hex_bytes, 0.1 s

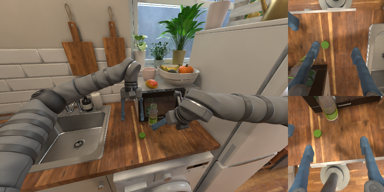R 116 366 355, -15 84 51, 97 4 23, 124. L -60 348 393, 0 99 -17, -100 0 1, 87. Camera 544, 0 48 88, 100 0 0

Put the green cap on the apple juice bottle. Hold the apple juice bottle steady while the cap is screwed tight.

83880B8BA82787D7AF0007A37AB8AD880829570549
